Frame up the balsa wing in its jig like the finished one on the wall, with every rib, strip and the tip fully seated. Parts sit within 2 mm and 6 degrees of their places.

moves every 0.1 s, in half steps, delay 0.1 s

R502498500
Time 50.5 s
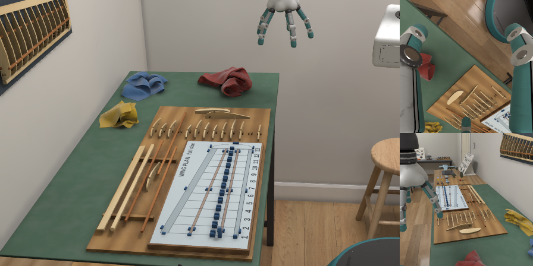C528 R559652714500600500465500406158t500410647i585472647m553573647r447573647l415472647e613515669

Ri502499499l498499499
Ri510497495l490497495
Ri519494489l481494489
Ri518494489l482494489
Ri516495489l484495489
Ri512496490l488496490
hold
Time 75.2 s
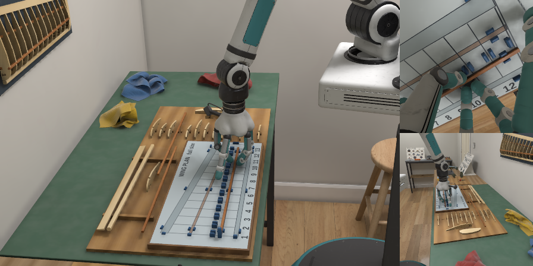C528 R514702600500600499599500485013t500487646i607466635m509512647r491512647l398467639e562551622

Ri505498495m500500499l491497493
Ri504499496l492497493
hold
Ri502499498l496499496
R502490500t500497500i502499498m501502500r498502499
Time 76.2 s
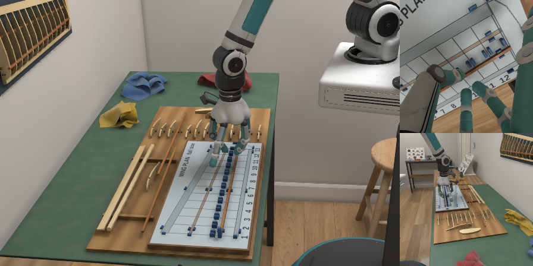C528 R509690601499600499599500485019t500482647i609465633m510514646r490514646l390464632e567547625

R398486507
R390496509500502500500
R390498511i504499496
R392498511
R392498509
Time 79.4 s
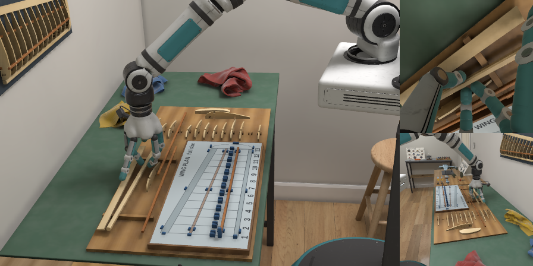C528 R452703605500600500599500483013t500486647i609465633m508512647r491512646l391465633e535583625

Rt500504498i503499497m498497498r501498499l497499497
Rt500507496i501500499m497495496r503496497l499500499
Rt500508495i497501502m496494496r503495497l503501502
Ri495501504r503495497l505502504
Rt500508496i495501504m496494497r503495497l505501504
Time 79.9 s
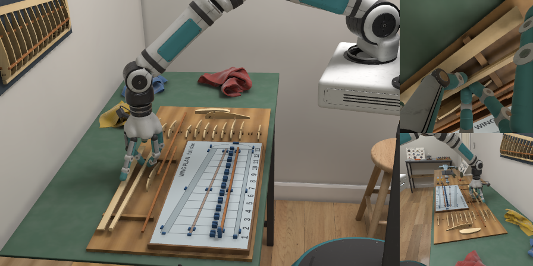C528 R452703605500600500599500483009t500489646i603467637m507511646r493511645l397467637e535583625

Rt500507496i497501502l502501502
Rl501500500
Rl501500500
Ri502499498l498499499
Rl498499498
hold
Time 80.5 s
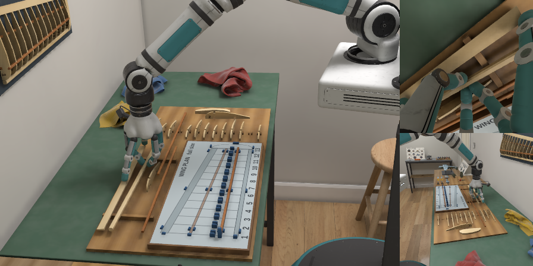C528 R452703605500600500599500483008t500489646i601467639m507510646r493511645l399467639e535583625

Ri502500498l498500498
Ri502500498
hold
Ri503499498l498499498
hold
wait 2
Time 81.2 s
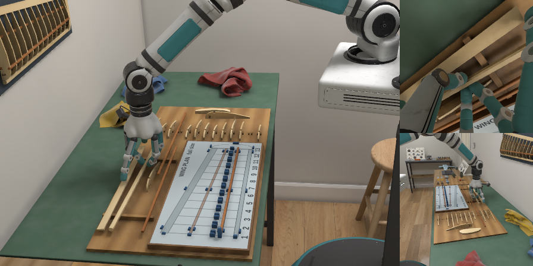C528 R452703605500600500599500483008t500489646i605466635m507510646r493511645l396466636e535583625

R502486502
R502474502
R504454502
R514442499
R548448494
R584464490
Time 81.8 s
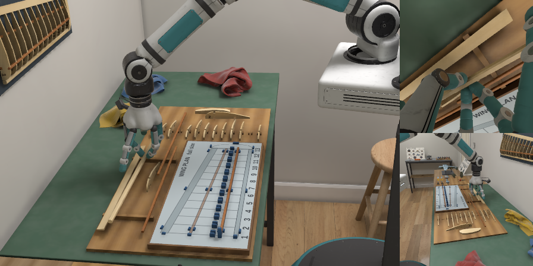C528 R454693604499600500599501483008t500489646i605466635m507510646r493511645l396466636e540574625

R604480489500498500500
R608492489
R608498487
R608498487
R608498487
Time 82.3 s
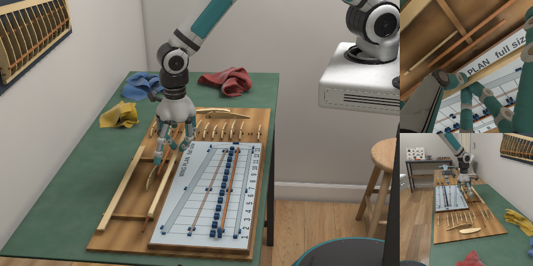C528 R478690601499600500599501484008t500489646i605466635m507510646r493511645l396466636e552559625

R608498489500498498500
R608498489
R608500487
R606506487
R598514489
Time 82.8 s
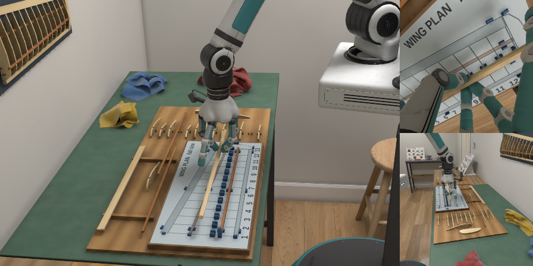C528 R507690598499600500599501485008t500489646i605466635m507510646r493511645l396466636e566548623

R570524493
R538530496
R516522499
hold
R502498502
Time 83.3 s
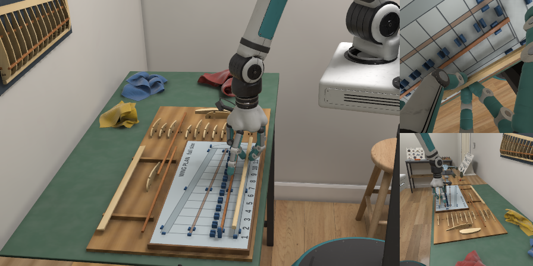C528 R522697596500600500599500485008t500489646i605466635m507510646r493511645l396466636e569547621

R502498502498500500500
hold
hold
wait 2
R500498502
hold
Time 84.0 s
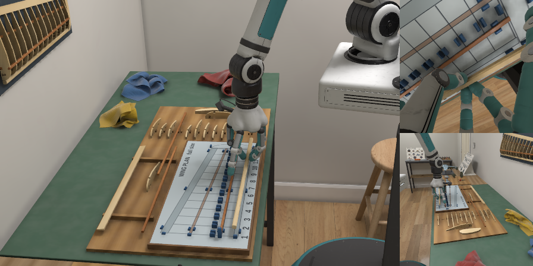C528 R522697596500600500599500485008t500489646i605466635m507510646r493511645l396466636e569547621

R500500500
hold
hold
hold
R502508500500498500500
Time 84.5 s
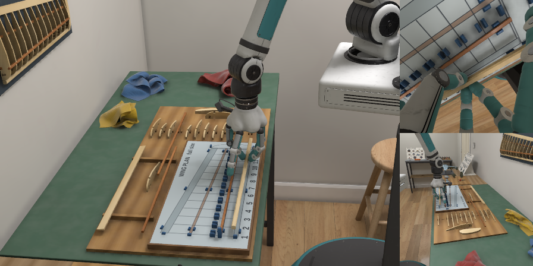C528 R522697596500600500599500485008t500489646i605466635m507510646r493511645l396466636e569547621

R502516498498498498500
R502518498
R500512500498498500500
R502510500
R504508500498500500500
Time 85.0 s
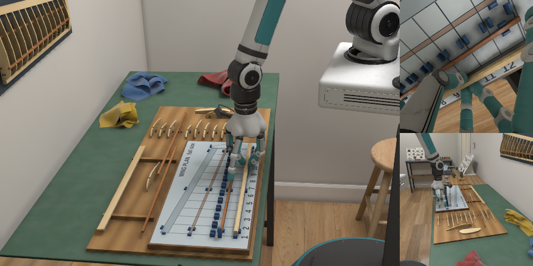C528 R522701595501600498599499487008t500489646i605466635m507510646r493511645l396466636e566549619

hold
hold
R502498498
hold
R502498498
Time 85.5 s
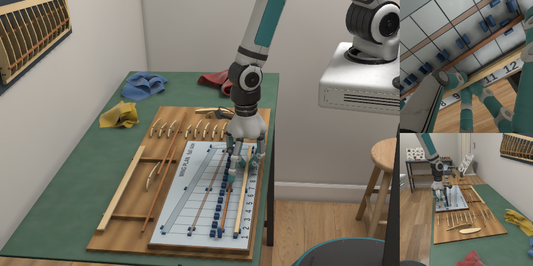C528 R522702594501600498599499486008t500489646i605466635m507510646r493511645l396466636e565550619

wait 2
Rt500505497i501499499m497496498r502496498l497499498
Rt500502499i500500499m499498499r501499499l499500499
Rt500499500i500501500m500501500r500501500l501500500
Ri500500501
Rt500499500m501501500r499501500l501500501
hold
Rt500498500i500500499m502502500r498502500
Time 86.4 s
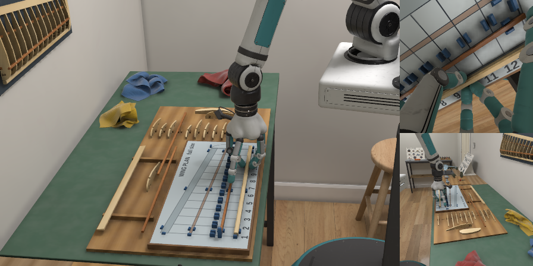C528 R522702594501600498599499486012t500487646i607465635m508512647r492512646l396466635e566550619

Ri499500500r499501500
Rt500498500l499500499
Rt500498500i501500499m501501500l495499497
Rt500498500i504499497m501501500r499501501l494498496
Ri512496489l495498496
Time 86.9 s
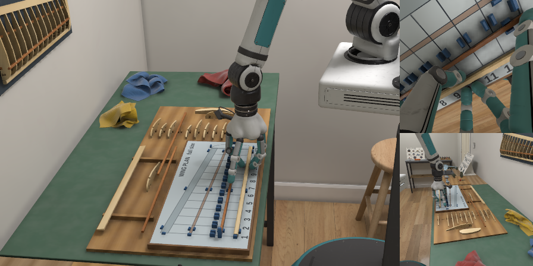C528 R522702594501600498599499486016t500484646i601467639m509514647r491513646l393465634e566550619

Ri512496490l496499497
Ri509497492
Ri506498494
R502496502t500498500i503499497m501501500r499502500
R502484502t500494500m503504500r497504500
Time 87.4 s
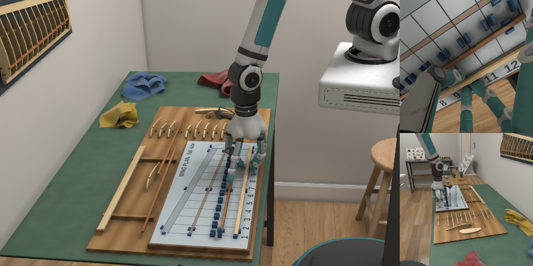C528 R522702594501600498599499486018t500483646i611464631m510514647r490514646l388464630e566550619

R500468502i503499497r497504500
R490448500m503503500
R474438503
R442452505502500500500
R412474504
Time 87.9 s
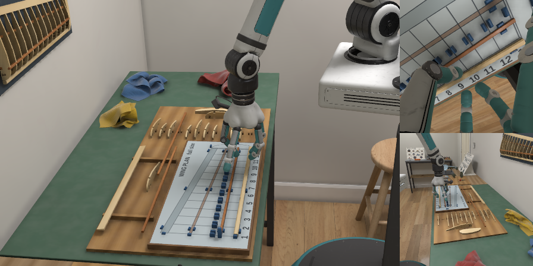C528 R518690594501600498599499486029t500477646i612464630m513518647r487518647l387464629e570546623

R398490505
R396496505
R398498507
R398498507500502502500
R398498505
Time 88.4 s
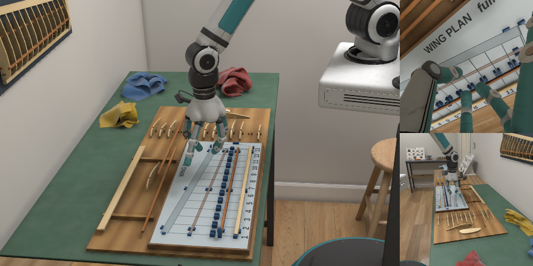C528 R490689596502600499599498486029t500477646i612464630m513518647r487518647l387464629e556556623

R398498505
R400498505502500502500
R400498505
R398498505
R398502507500500504500
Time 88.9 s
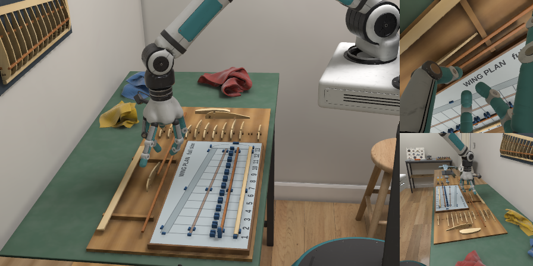C528 R462689597501600500599499485029t500477646i612464630m513518647r487518647l387464629e542572622

R404514507
R418526504
R450538502
R482540501
R502524500
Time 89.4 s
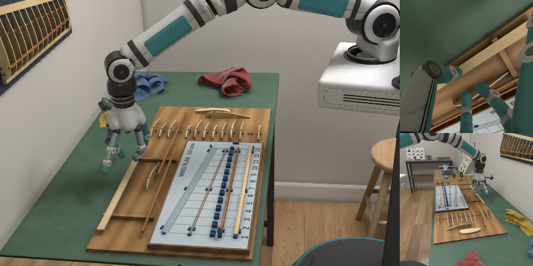C528 R442696598501600500599499485029t500477646i612464630m513518647r487518647l387464629e532592622

R504506500
hold
hold
R502514502
R502528502
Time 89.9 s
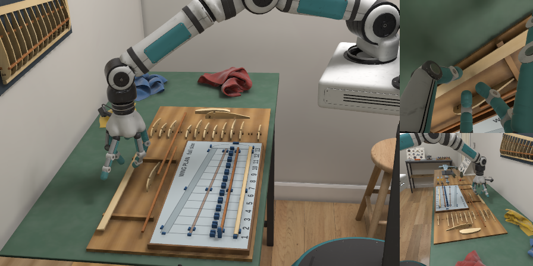C528 R442698598500600500599500485029t500477646i612464630m513518647r487518647l387464629e532592622

R502530502
R502520502
R502510502
R504502502
hold
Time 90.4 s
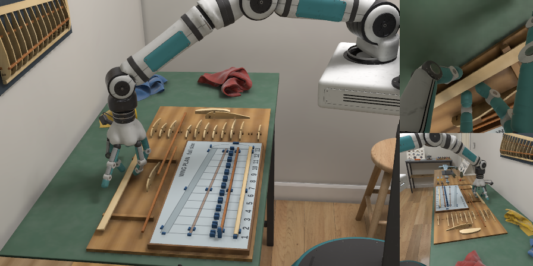C528 R442704598500600500599500485029t500477646i612464630m513518647r487518647l387464629e531596622

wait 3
Rt500503500i501500499m498497500r502497500
Rt500504500m497496500r503496500
Rt500504500
Rt500504500i502499498m497496500r503496500
Rt500501499m499499499r501499499
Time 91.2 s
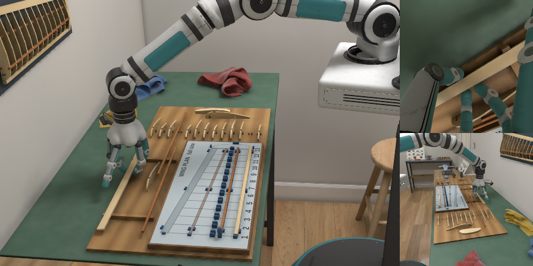C528 R442704598500600500599500485021t500481646i611464631m511515647r490515647l387464629e531596622

Rt500504498i501499499m498497498r502496498l501500501
Rt500507496i497501502m496495496r504494496l505501504
Rt500508497i493502506m496494497l506502505
Rt500507497l506502505
Ri494502505m498496498l506502505
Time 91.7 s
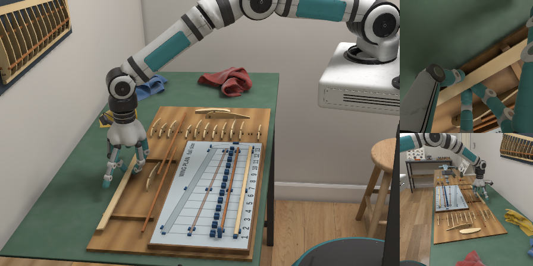C528 R442704598500600500599500485015t500483646i608465634m508513645r492513645l392465634e531596622

Rt500507496i494502505m499495498r502495498l506502505
Ri494502505l506502505
Rl506502504
Ri502500498l498499498
Ri502500499l498499498
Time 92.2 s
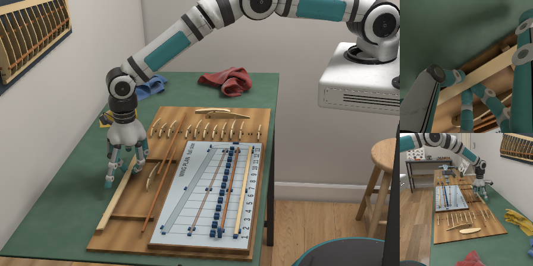C528 R442704598500600500599500485015t500483645i600467640m508513645r492513646l400468640e531596622

Rl498499498
Ri502499498l498500498
Ri502499498r501494497l498500498
hold
Rl497499498
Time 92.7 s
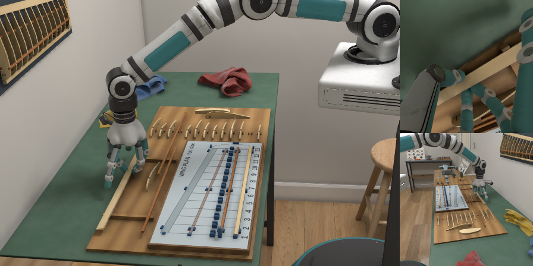C528 R442704598500600500599500485015t500483645i604466637m508512645r492512646l396467636e531596622

hold
hold
hold
R502486500
R502472500
R504450500
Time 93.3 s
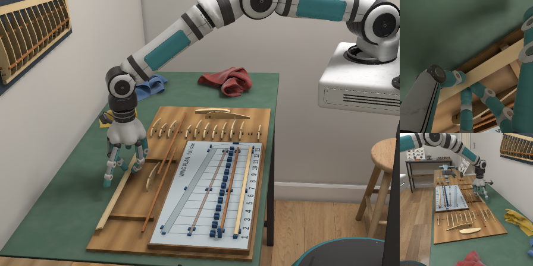C528 R442702598500600500599500485007t500489642i604466636m508509644r492508644l394466635e531594622

R512434499500502500500i502499498l498499498
R548442496500504500500
R584462492500508500500
R606480487500510500500i502500498l498499498
R612492487502508498500i502500498
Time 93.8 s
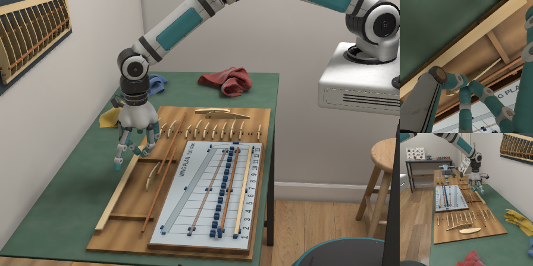C528 R457690596499600500598501480005t500490642i606465634m508508644r493507643l392465633e541574622

R612498487502508498500l498500498
R612500487500510498500i503499498l498500498
R612506487500510498500i503499497l498499498
R606514489500508500500l498499498
R574528493500506500500
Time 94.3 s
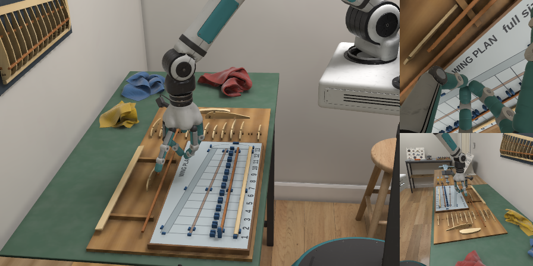C528 R486692592499600500596501472005t500490642i610465631m508508644r493507643l390464630e554559620

R538536496i502499498
R514528499l499500499
R506510502
hold
hold
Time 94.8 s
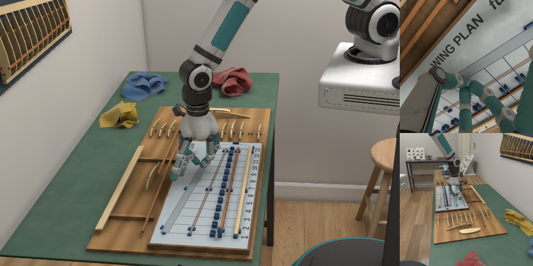C528 R491698591500600500596500471005t500490642i611464629m508508644r493507643l388464629e554559619

R502482500t500491505i501499500m504508503r496508504l499499500
R496468500t500487505m506510503r494511504
R476458505500498500500
R450458508500496500500t500494501
R424470512500494500500
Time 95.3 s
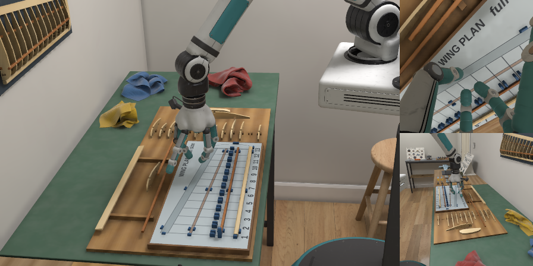C528 R485690592500600500596501473027t500478647i613463629m513517646r487517647l387463629e555558620

R406486512500492500500
R399494515500492500500
R399496515500492500500
R401498517500492500500
R403502515500492502500
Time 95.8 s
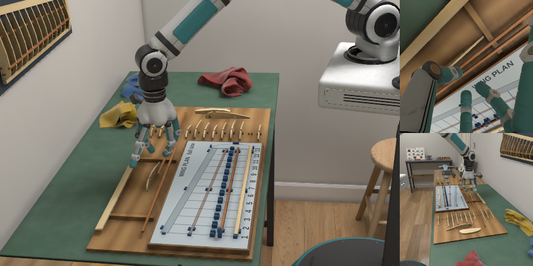C528 R461689595501600501598499479029t500477646i612463629m514518647r487518647l387463629e544569621

R407514514500492502500
R416526512500492502500
R450538508
R484540503
R502524500
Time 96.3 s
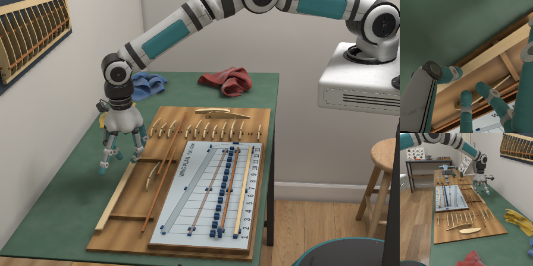C528 R441697598501600501599499485029t500477646i612463629m514518647r487518647l387463629e531593622

R504506500
hold
hold
R502514500
R500528502
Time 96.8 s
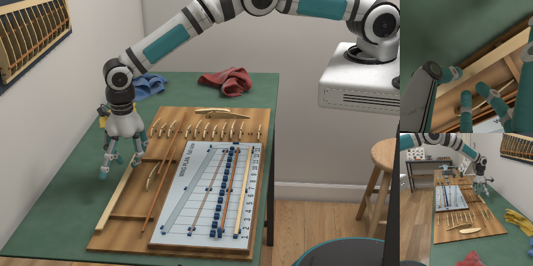C528 R441699598500600501599500485029t500477646i612463629m514518647r487518647l387463629e531594622

R502530502
R502520502
R504510500
R502502500
hold
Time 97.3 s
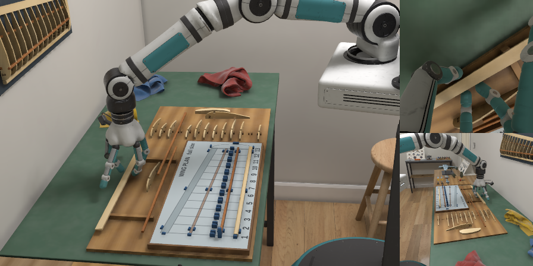C528 R441704598500600501599500485029t500477646i612463629m514518647r487518647l387463629e530598622

hold
hold
hold
R504496502
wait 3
Rt500503500m498498500r503496499
Rt500505500m497496500r504495499
hold
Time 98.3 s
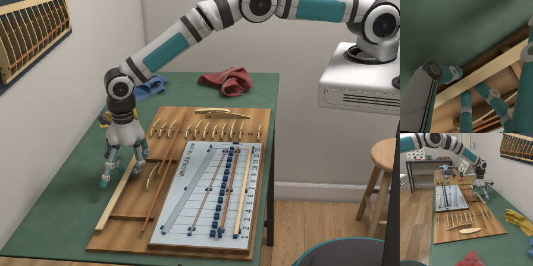C528 R441704598500600501599500485026t500479646i612463629m513517647r488516647l387463629e530597622

Rt500505500m497496500
Rt500503499i500501500m498498499r502498499
Rt500505497i498501502m497496497r503496497l503501502
Rt500508495i494502505m496495496r504493496l506502505
Rt500507496i494502505l506502505
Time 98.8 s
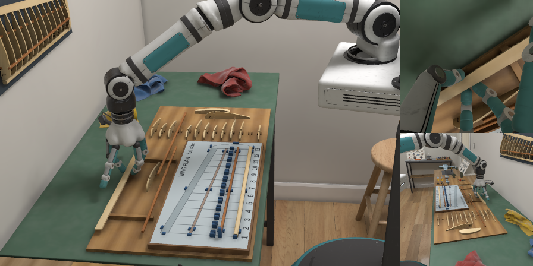C528 R441704598500600501599500485017t500483646i612464630m509513646r491513646l389464631e530597622

Rt500507496i494502505l506502505
Ri494502505m499495498l506502505
Ri494502505l506502505
Rt500507496i494502504m500495498r501495498l506502504
Ri494502504l506503504
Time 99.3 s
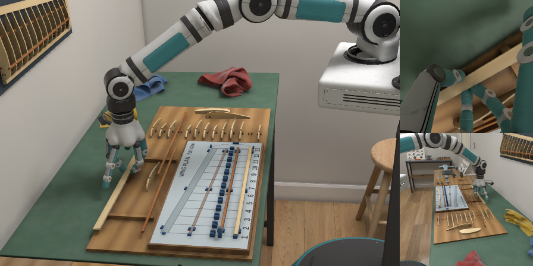C528 R441704598500600501599500485015t500483646i603466638m508513645r492512645l398466638e530597622

Ri502500498l498500498
Ri502500498l498500498
Rm500496499
Ri502499498l497499497
Ri503499498l496498497
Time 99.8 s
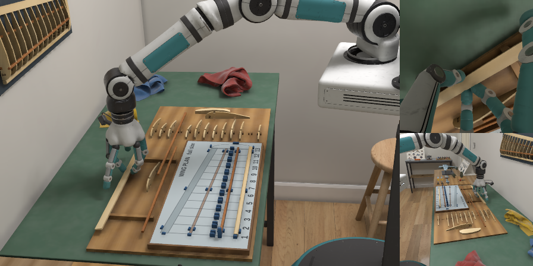C528 R441704598500600501599500485015t500484645i601468638m509513645r492512645l399467638e530597622

Ri504499497m499495498l495498496
Rt500507497i503499497l495498496
hold
hold
hold
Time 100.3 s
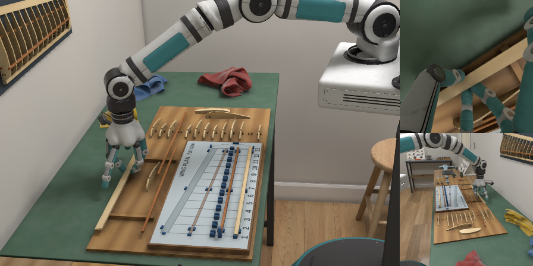C528 R441704598500600501599500485015t500483646i605466635m509512645r492512645l393465633e530597622

R502486502
R502474502
R504460502
R508450500i505498496l496499497
R532444497498502500500
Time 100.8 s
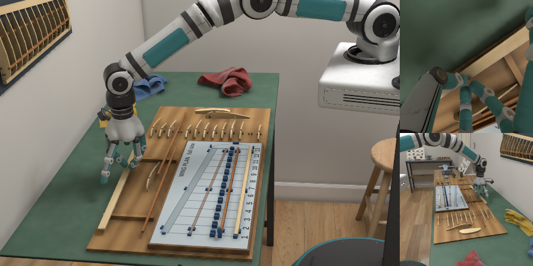C528 R441698598500600501599500485005t500490643i605466634m508508644r493508643l392465633e532592622

R562452493498504500500i505498496
R586466490500506500500i503499497
R596484490500508500500l499500499
R600496489500508498500
R600498487500508498500
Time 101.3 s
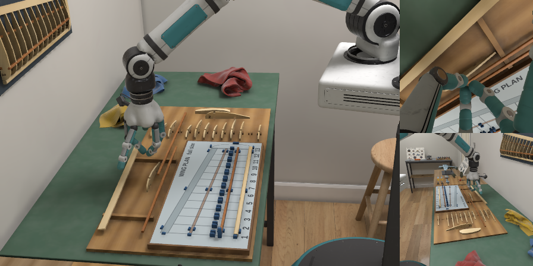C528 R460690595499600500598501480005t500490642i610464630m508508644r493508643l389464630e543570622

R600500487500508500500
R600502489500508500500
R596508490500508498500
R588518490500506498500
R558530495500504498500
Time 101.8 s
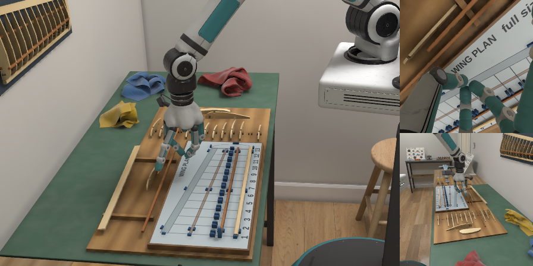C528 R485692592500600500596500473005t500490642i610464631m508508644r493508643l388464629e555558620

R526534499
R508524500500502500500
hold
R502498502
hold
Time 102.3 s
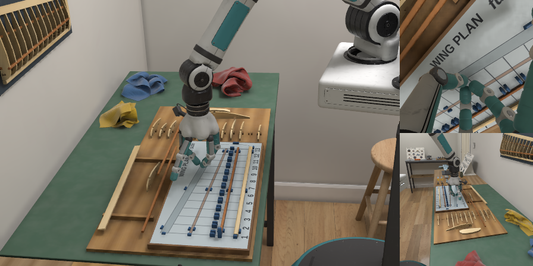C528 R491698591500600500596500471005t500490642i610464631m508508644r493508643l388464629e554559619

hold
hold
R502482500t500489504i501500501m504509503r495509503l499499500
R498466502t500487504m505510503r494510503
R474456505500496500500i500500501
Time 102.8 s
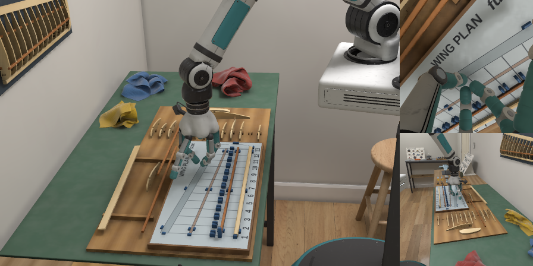C528 R490695591500600500596500471018t500483645i612464630m510514646r490513645l386463628e555558619

R448458508500492500500i501500499r497505501
R420472512500492500500
R405486514500490500500i503499497
R399494517500490500500
R399496515500490500500
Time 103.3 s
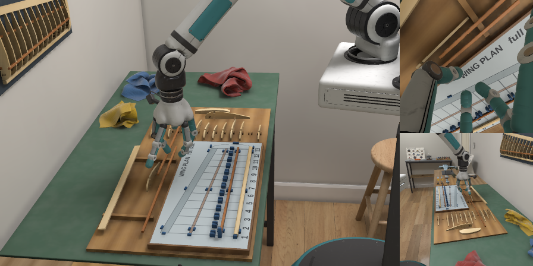C528 R472689594500600500598500478029t500477646i611464631m513518647r487518646l387463629e550563621

R399498515500490500500
R399502515500488502500
R403514515500488502500
R414526512500490502500
R448538508
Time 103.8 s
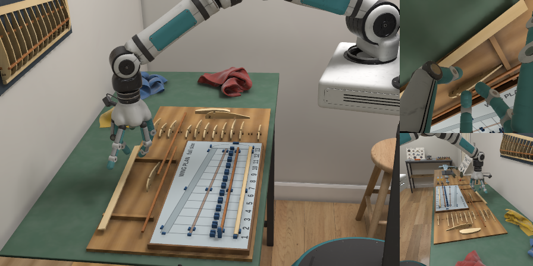C528 R442692598501600500599499489029t500477646i612464630m513518647r487518646l387463629e533589622

R482542503498498502500
R500526500
hold
hold
R504514502
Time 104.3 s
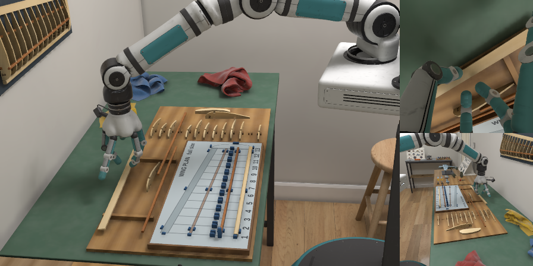C528 R440698598500600500599499490029t500477646i612464630m513518647r487518646l387463629e531595623

R504528502
R504530502
R502520502
R502510502
hold
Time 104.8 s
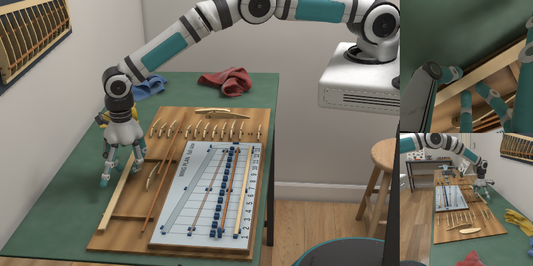C528 R440704598500600500599500490029t500477646i612464630m513518647r487518646l387463629e530599622

hold
R504496500
Rt500501500i501499499m499499500r501499500
R502498500t500505500m497496500r503497500
R504500502
R506500502t500505500i501500499m497496500r503496500
